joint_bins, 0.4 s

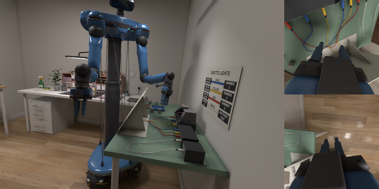R joints 17 18 85 0 -84 5, 592 -375 179, 31 -10 -95, -37 -93 -3, 22. L joints 8 9 96 17 -97 20, 527 215 174, 18 -27 -95, 39 -86 32, 54. Torso joints 844. Base. Camera 1274 -413 422, -85 49 -20, 48 87 8

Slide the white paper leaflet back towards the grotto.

128 128 128 128 128 128 59 128 112 180 180 102 67 145 128 128 128 128
